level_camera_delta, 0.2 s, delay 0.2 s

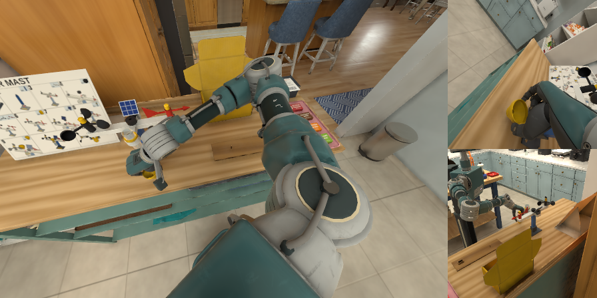R -270 496 235, -6 97 24, -97 0 -23, 32, tips 15 14 124, 15 77 126, 6 43 66, -10 40 59, -21 41 53. Base. Head -44 56. Camera 560, 0 83 56, 100 0 0

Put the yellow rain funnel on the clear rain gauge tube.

R493418481500511500485t500510499i501490499m500501497r499502497l500501498 B500500500 E501500
